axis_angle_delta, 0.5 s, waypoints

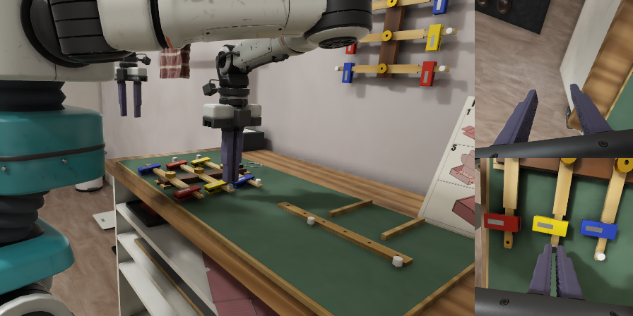R 382 -198 60, 0 0 -100, 97 -26 0, 8. L 523 412 140, 0 0 -100, 24 -97 0, 54. Base. Camera -180 -663 279, 76 61 -23, 63 -78 4

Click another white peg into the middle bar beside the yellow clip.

right position: -0.1 -0.1 -0.8; rotation: 0.95 -0.32 0.01 2.1; gripper: 0.0
left position: 0.0 0.0 0.0
base: 0.0 0.0 0.0
